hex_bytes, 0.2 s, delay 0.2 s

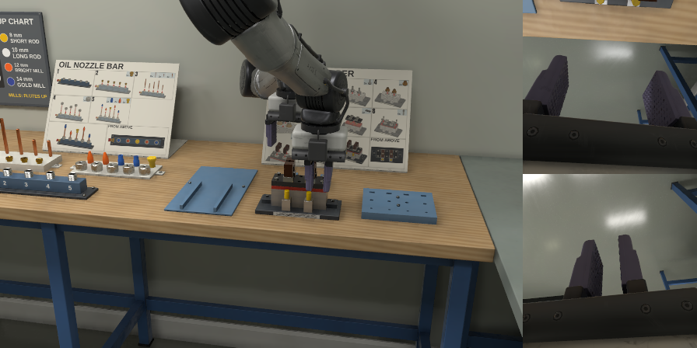R 104 389 979, 0 100 1, 98 0 -19, 21. L 66 378 1197, 0 100 0, 95 0 -32, 80. Base. Camera 573, 0 36 93, 100 0 0

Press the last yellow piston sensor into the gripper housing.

done
